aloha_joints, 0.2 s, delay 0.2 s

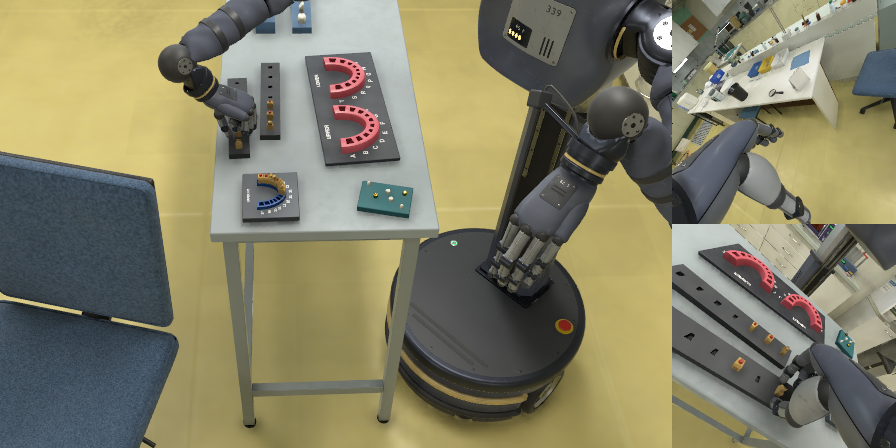R joints 59 50 -67 53 98 -107 -141, 478 -429 29, -1 0 -100, -79 61 0, 12, tips 15 28 124, 15 66 125, 7 44 74, -10 40 66, -21 39 60. L joints 60 48 -24 112 56 -108 34, 533 298 334, 0 0 -100, -100 0 0, 96, tips 15 12 123, 21 -106 124, 4 -106 125, -13 -107 122, -28 -104 102. Torso joints 746. Base. Camera 1223 611 1178, -47 -46 -75, -73 69 3
[1.041, 0.844, -0.416, 1.962, 0.971, -1.878, 0.595, 1.00, 0.015, 0.012, 0.123, 0.021, -0.106, 0.124, 0.004, -0.106, 0.125, -0.013, -0.107, 0.122, -0.028, -0.104, 0.102, 1.034, 0.868, -1.171, 0.919, 1.712, -1.865, -2.456, 0.12, 0.015, 0.028, 0.124, 0.015, 0.066, 0.125, 0.007, 0.044, 0.074, -0.010, 0.040, 0.066, -0.021, 0.039, 0.060, 0.746, 0.000, 0.000, 0.000]

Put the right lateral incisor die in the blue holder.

[1.041, 0.844, -0.416, 1.962, 0.971, -1.878, 0.595, 1.00, 0.015, 0.012, 0.123, 0.021, -0.106, 0.124, 0.004, -0.106, 0.125, -0.013, -0.107, 0.122, -0.028, -0.104, 0.102, 1.034, 0.868, -1.171, 0.919, 1.712, -1.864, -2.456, 0.03, 0.015, 0.033, 0.124, 0.015, 0.059, 0.125, 0.007, 0.044, 0.074, -0.010, 0.040, 0.066, -0.021, 0.039, 0.060, 0.746, 0.000, 0.000, 0.000]
